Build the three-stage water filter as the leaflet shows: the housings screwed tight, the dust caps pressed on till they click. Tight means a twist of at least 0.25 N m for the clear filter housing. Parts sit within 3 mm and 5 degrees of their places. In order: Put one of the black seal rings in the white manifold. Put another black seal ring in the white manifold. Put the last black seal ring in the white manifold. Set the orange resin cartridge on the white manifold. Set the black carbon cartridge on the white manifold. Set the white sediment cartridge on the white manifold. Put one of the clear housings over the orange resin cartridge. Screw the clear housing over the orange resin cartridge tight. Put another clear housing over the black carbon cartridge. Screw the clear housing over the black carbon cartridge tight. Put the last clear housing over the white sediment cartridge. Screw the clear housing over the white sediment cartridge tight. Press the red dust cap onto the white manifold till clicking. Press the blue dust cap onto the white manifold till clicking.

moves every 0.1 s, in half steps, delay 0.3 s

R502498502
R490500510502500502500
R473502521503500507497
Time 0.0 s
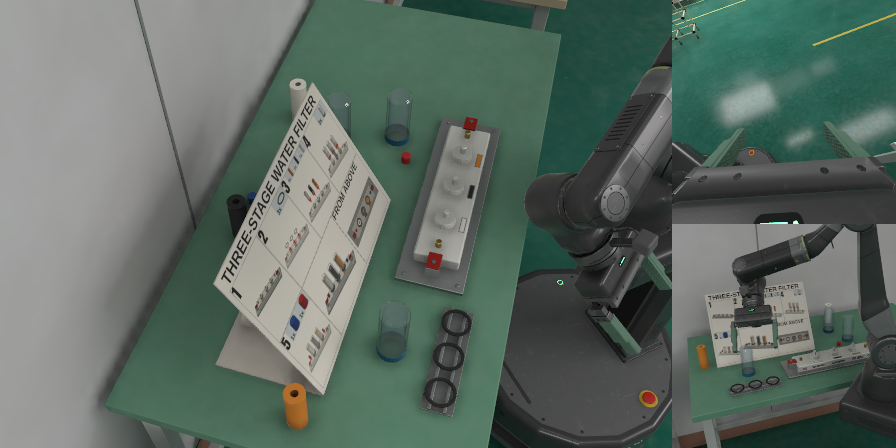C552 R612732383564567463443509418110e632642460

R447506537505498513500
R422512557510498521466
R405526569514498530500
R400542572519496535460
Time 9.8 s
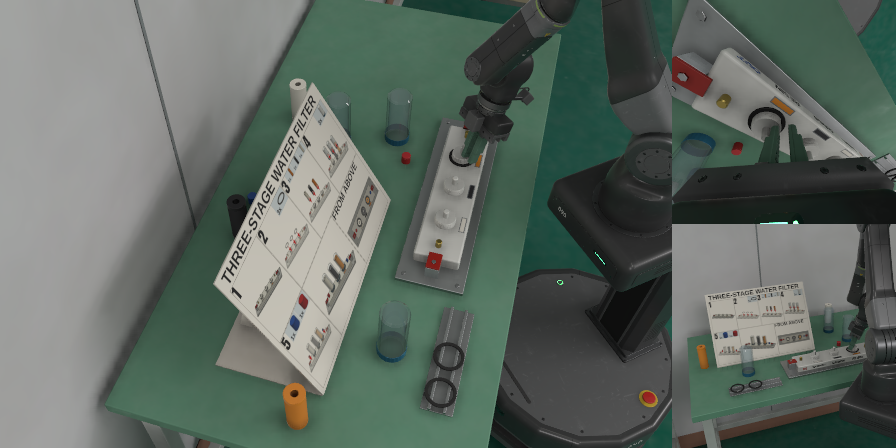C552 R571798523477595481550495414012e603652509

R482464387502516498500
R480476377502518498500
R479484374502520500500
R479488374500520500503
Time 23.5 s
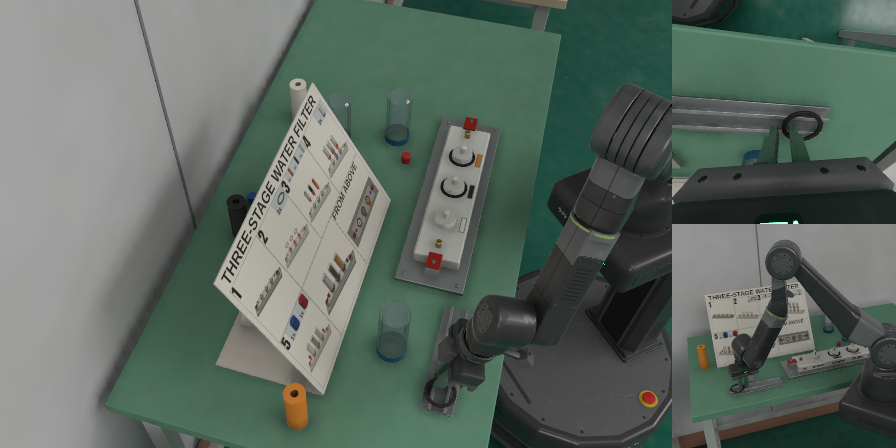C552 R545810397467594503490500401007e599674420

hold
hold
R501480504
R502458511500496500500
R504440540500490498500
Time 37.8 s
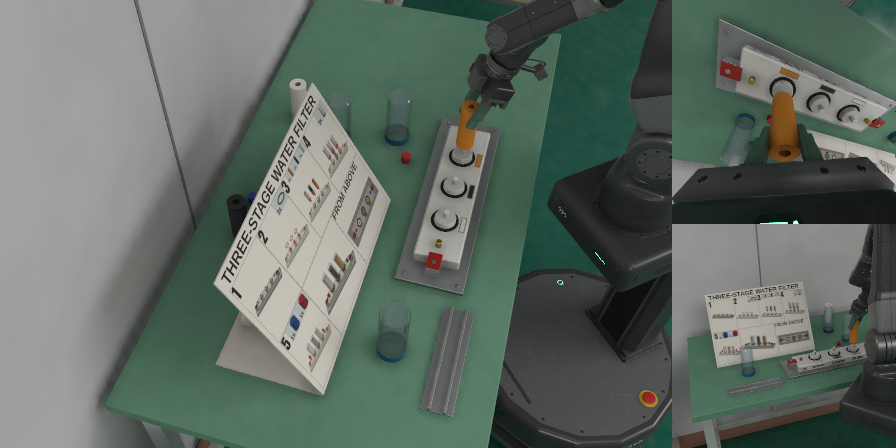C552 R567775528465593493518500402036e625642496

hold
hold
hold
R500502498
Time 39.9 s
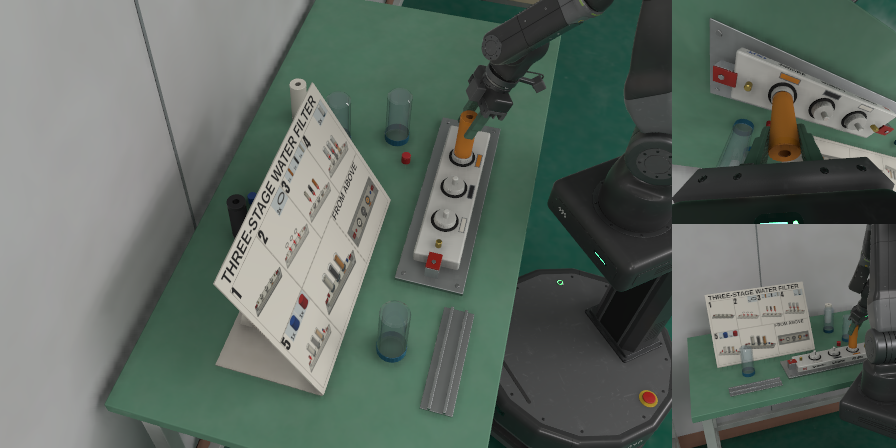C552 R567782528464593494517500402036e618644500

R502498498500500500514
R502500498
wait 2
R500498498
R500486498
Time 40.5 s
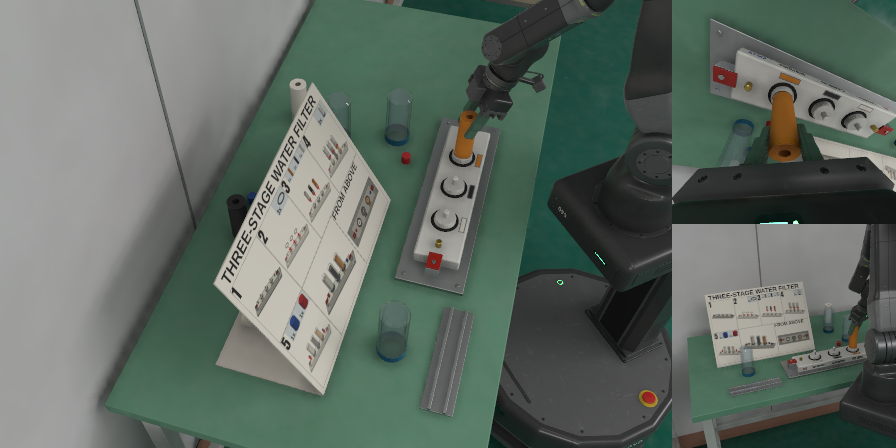C552 R567782528464593494518500402050e618644500

R502468498
R503446497500500500500
R502428490498502500500
R496422464496506499500
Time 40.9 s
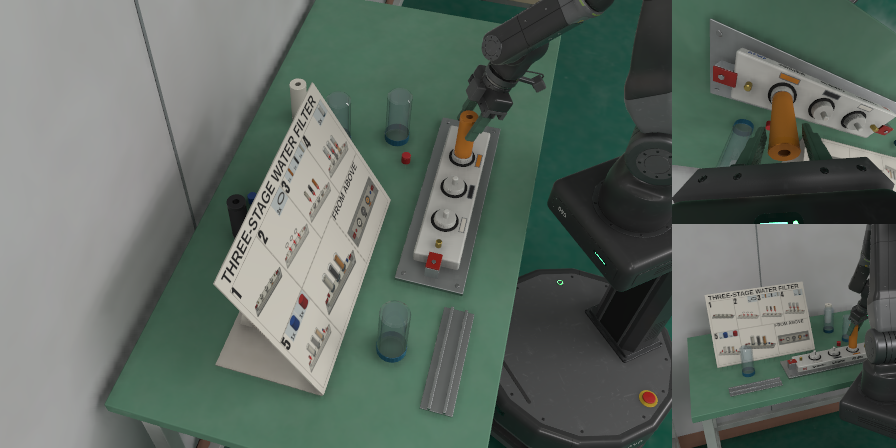C552 R567780528464593494518500402050e621643498

R488426426494510499503
R482446394491514496500
R480470379489518495505
R477490372487520495500
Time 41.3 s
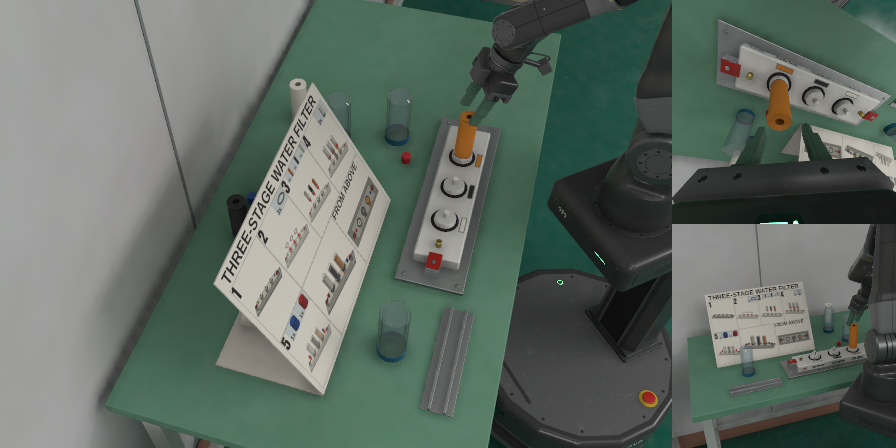C552 R566763520464593493513498401050e638639488

R476498370486520497503
R475500370486522497500
R478500368485522495500
R476502368485522495500
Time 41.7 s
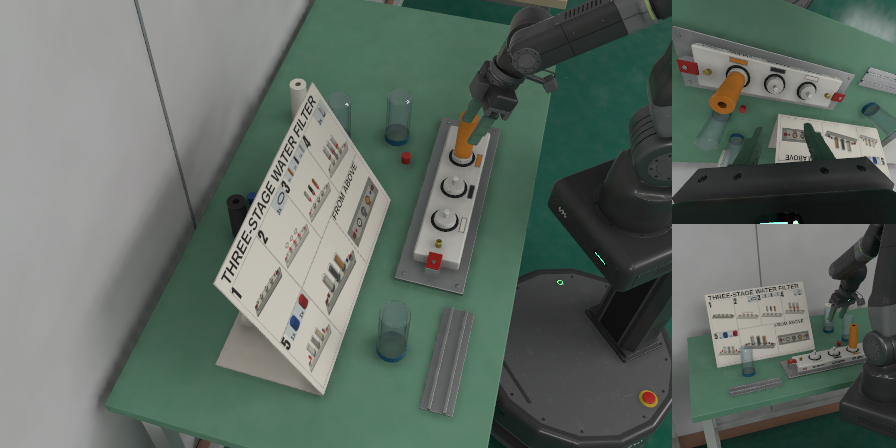C552 R563759497466594491501491400059e645638483

R476502368485522495500
R476502368485522495500
R475500370485522495500
R477502370487522493500
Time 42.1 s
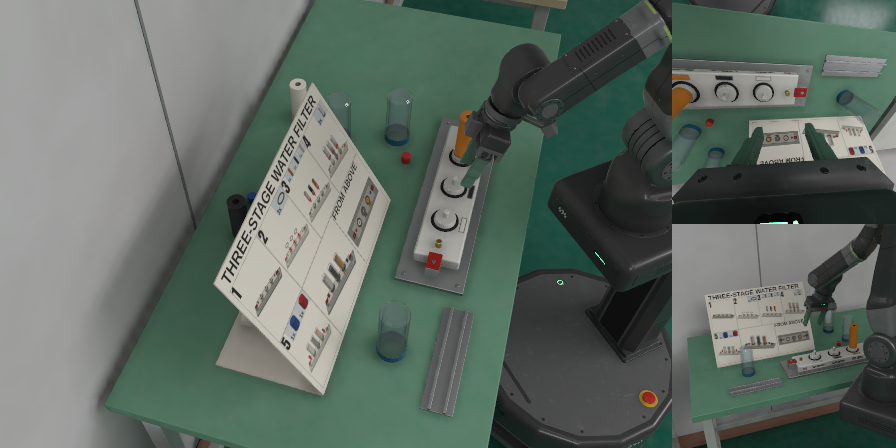C552 R558759470468594488483482403059e641639480

R478502368487520493500
R477512372487518495500
R477524380489516495500
R484536406493512496500
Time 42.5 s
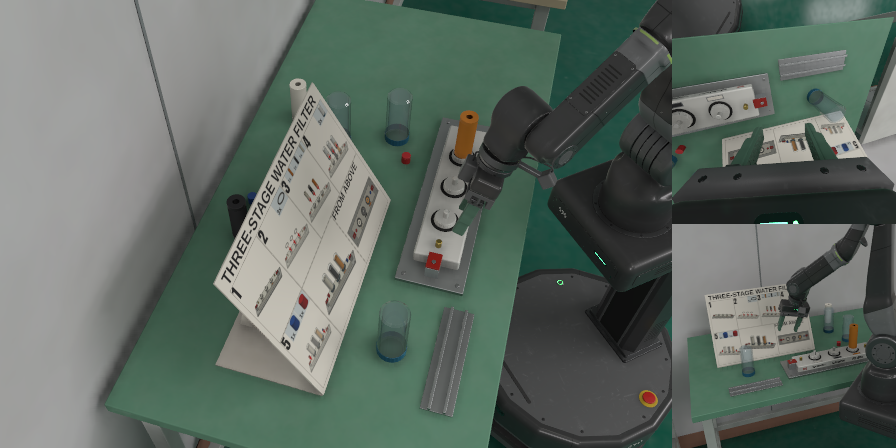C552 R552759438470594485465474410059e632640471

R490542443495508497500
R497532475
R499514494
hold
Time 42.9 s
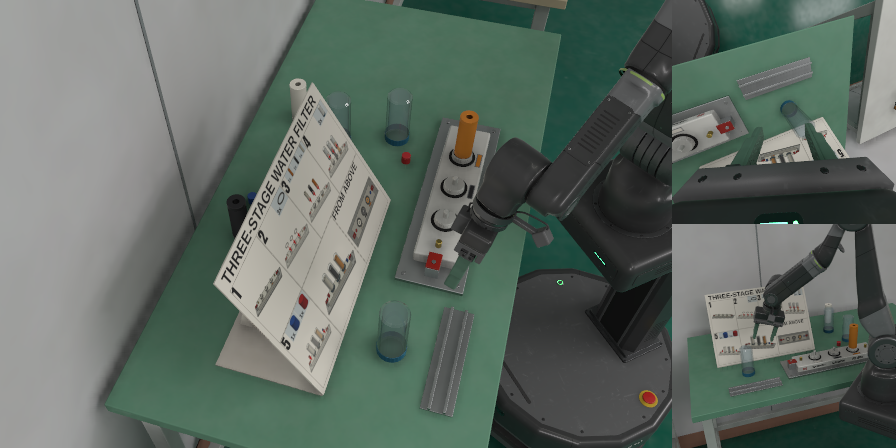C552 R549766418471594483456471415059e623644459

hold
hold
hold
hold
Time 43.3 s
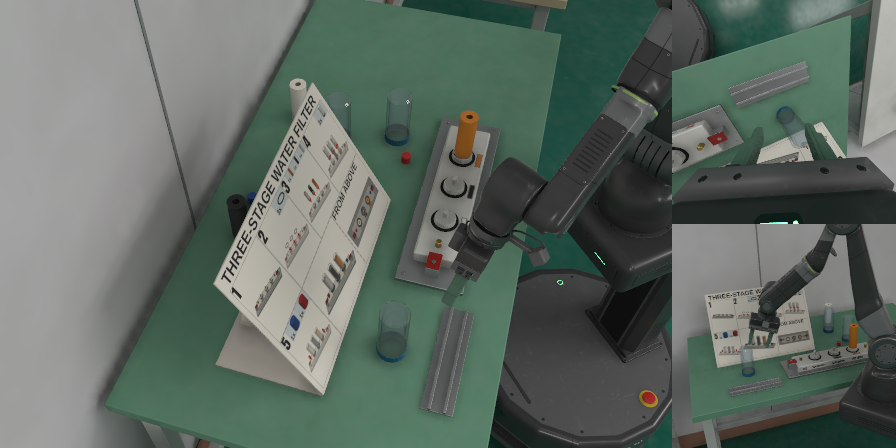C552 R548767418471594482455470416059e621645457

R502500502
R501500504
hold
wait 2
B499499496
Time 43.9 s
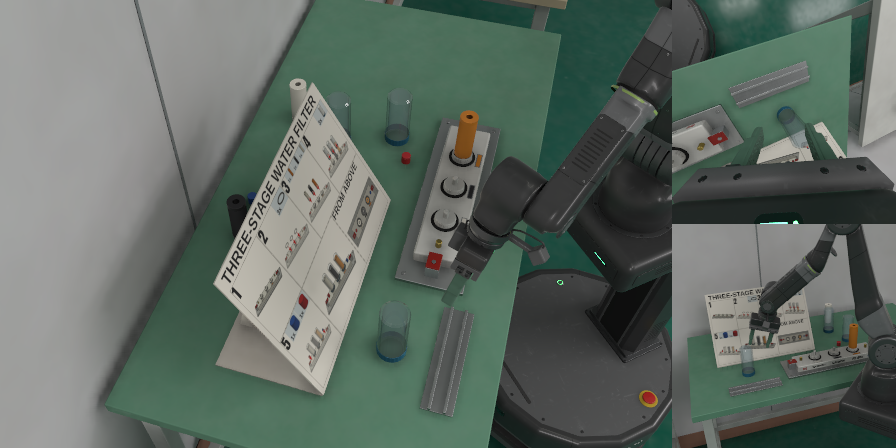C552 R548768418471594482455470416059e621645458

B497496486
B493493472
B490489459
B487486447
B484484438
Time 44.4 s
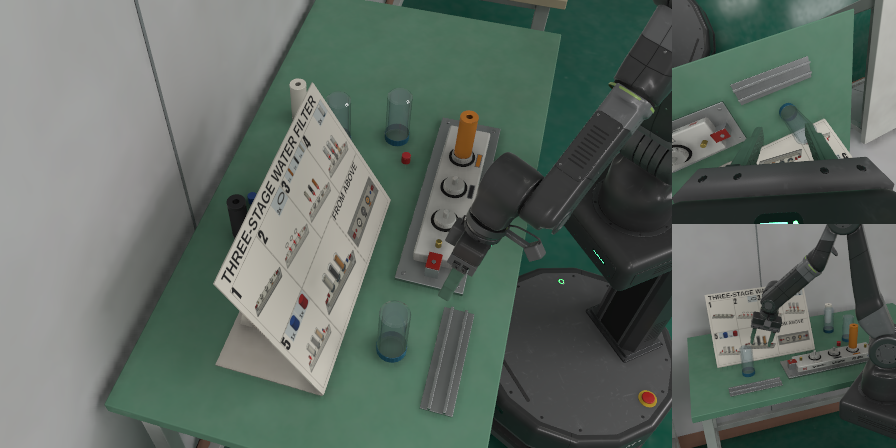C552 R546768424471594483452470417059e621645461

B482483431
B481481426
R502498500 B481481424
B481481426
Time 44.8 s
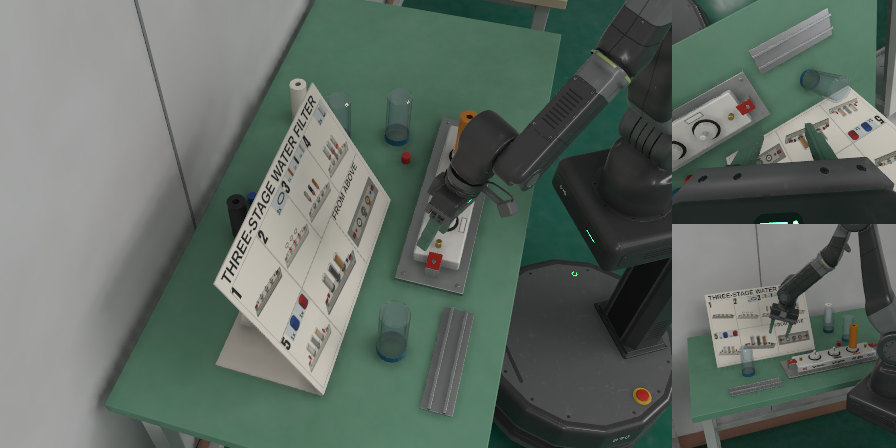C552 R540768455468594489438470427059e620645478

B483483430
B484484437
B487486446
B490489458
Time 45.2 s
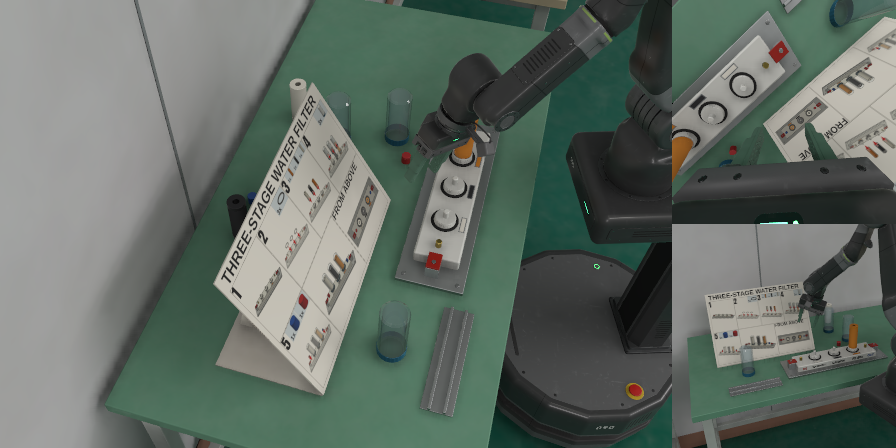C552 R540767493466594496424470443059e623645498

B493493471
B496496485
B501495493
B508485489
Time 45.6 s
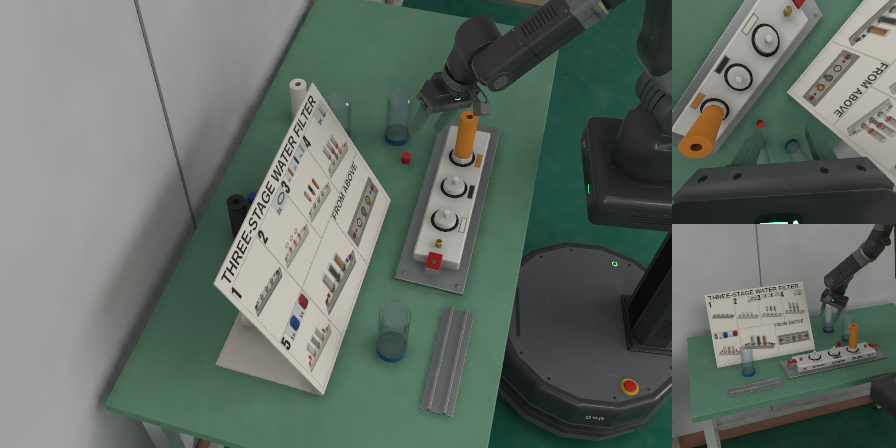C552 R544767516466594500417470453059e627645509

B516470480
B521458471
R499500509498500501500 B523453467
B523453467
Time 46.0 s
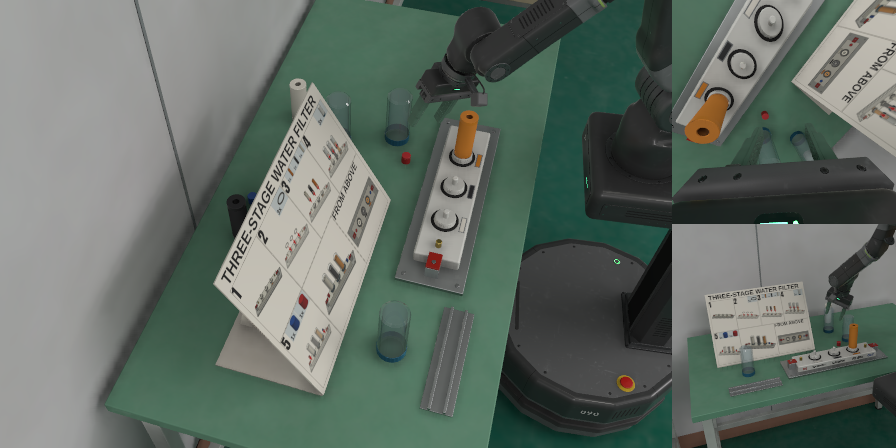C552 R542767531466594502415470457059e625645518

B520460472
B515471479
B507486490
hold
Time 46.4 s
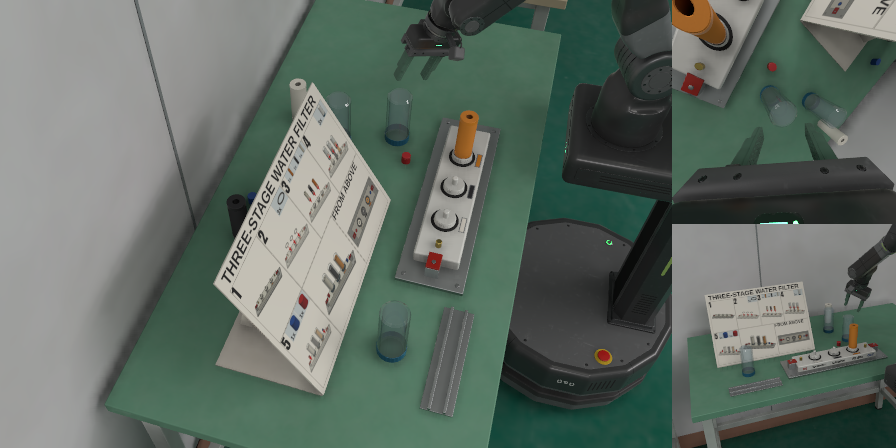C552 R538768562466594504411470465059e620645544

hold
hold
hold
hold
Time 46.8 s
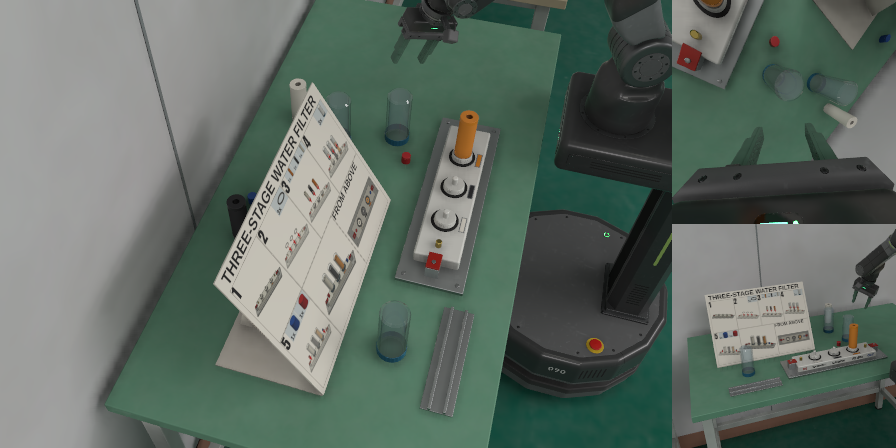C552 R538767567466594505411470466059e620645549

hold
hold
R483490494496502500500
R459482484489504501500
R425482468479506503500
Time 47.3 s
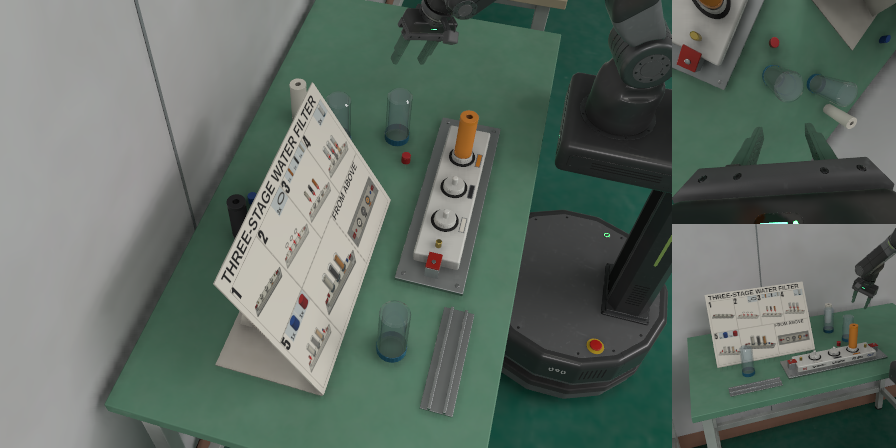C552 R538767567466594505411470466059e619645549

R400486455470508503500
R384492443462510501500
R382494435457512501500
R383498430452514499500
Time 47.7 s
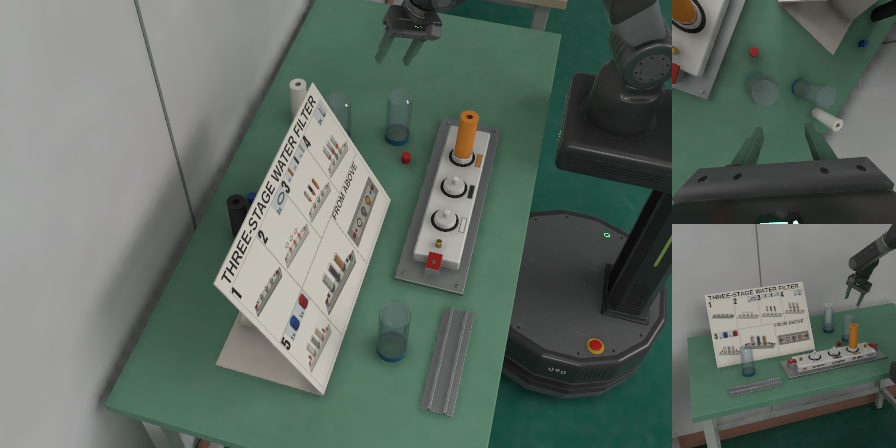C552 R523764561465593493410464475059e612648549

R388500425447514499500
R389506420443514497500
R394508415443514495500
R398512410441512492500
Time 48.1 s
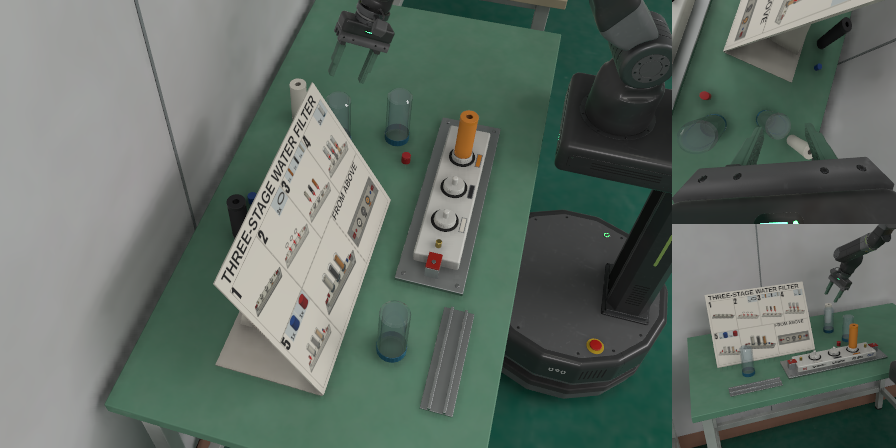C552 R498764546464587466408461497059e594659550

R403514407441512492500
R408520404440510490500
R415526401441510489500
R423536398446508489500
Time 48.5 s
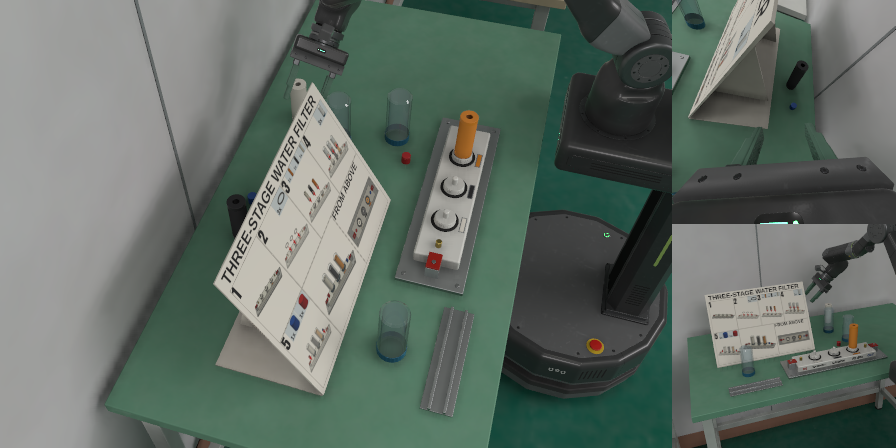C552 R475767527464568436407471521059e575676551

R431542396449504490500
R442554404455502493500
R454564416463502495500
R474560441473502497500
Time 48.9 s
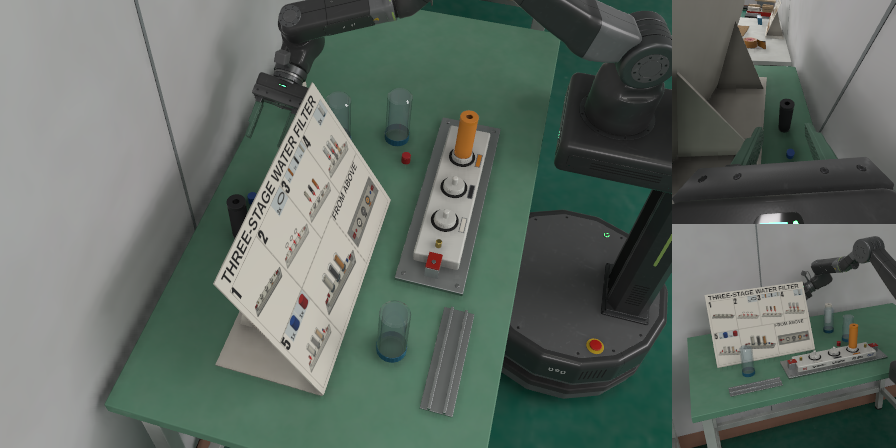C552 R458774505466542416406490533059e559700549

R489548467484502500500
R498524488491502500500
hold
hold
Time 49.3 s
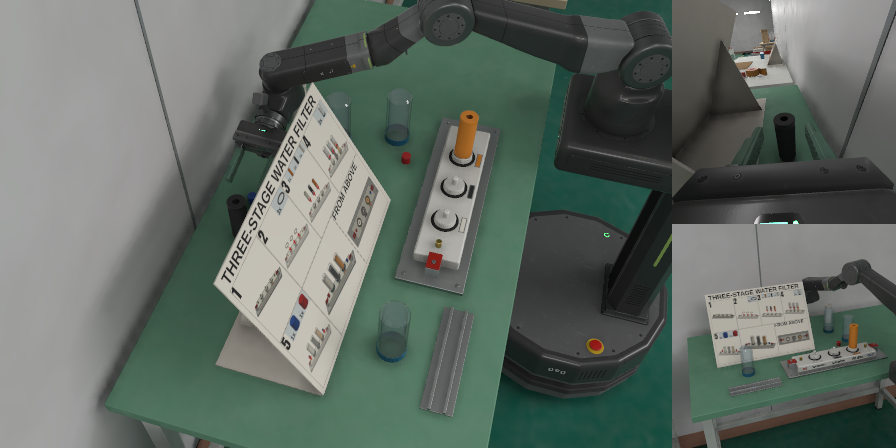C552 R451786491466526409406500535059e552721545

hold
hold
R496502484
R489506467
R485508451
